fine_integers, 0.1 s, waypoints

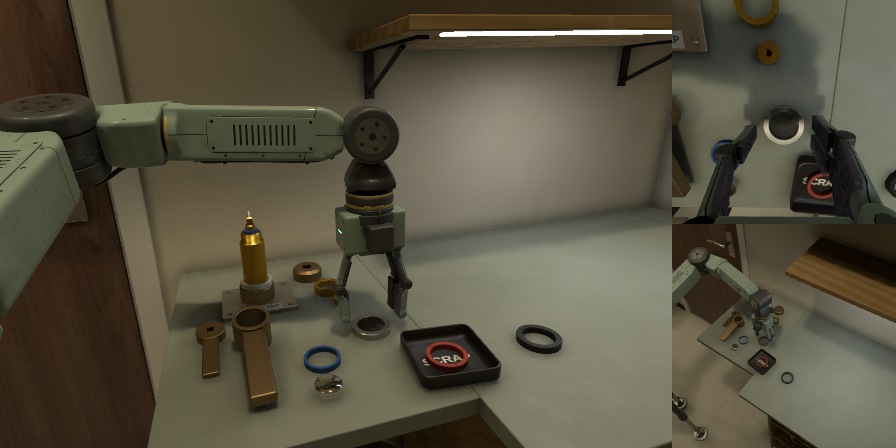R 614 -287 40, 0 0 -100, 25 -97 0, 68. Camera 86 -233 339, 95 -1 -31, -3 -100 -4
61380,-28700,3975,-31156,-3924,-56,6811

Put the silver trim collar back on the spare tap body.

61378,-28700,3075,-31166,-3923,-60,6809
